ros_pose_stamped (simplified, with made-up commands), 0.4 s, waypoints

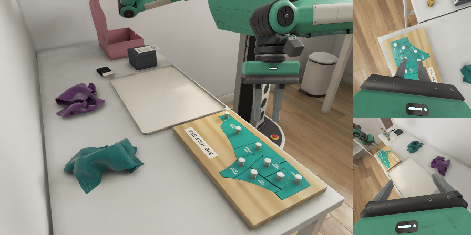R 501 -207 382, 60 49 -64, 59 -81 -7, 110. L 728 435 169, 32 24 -92, 63 -78 1, 30. Base. Camera 1219 616 501, -60 -57 -56, -67 74 -3
right_pose: {position: {x: 0.5010, y: -0.2069, z: 0.3819}, orientation: {x: -0.865, y: -0.266, z: -0.394, w: 0.161}}
right_gripper: {position: 0.1100}
left_pose: {position: {x: 0.7284, y: 0.4350, z: 0.1694}, orientation: {x: -0.924, y: -0.325, z: -0.193, w: 0.063}}
left_gripper: {position: 0.0305}
base: {forward: 0.0000, left: 0.0000, turn_left: 0.000}

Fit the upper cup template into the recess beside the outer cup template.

right_pose: {position: {x: 0.5014, y: -0.2067, z: 0.3818}, orientation: {x: -0.865, y: -0.266, z: -0.393, w: 0.161}}
left_pose: {position: {x: 0.6909, y: 0.4255, z: 0.1688}, orientation: {x: -0.924, y: -0.326, z: -0.191, w: 0.063}}
base: {forward: 0.0001, left: 0.0000, turn_left: 0.000}
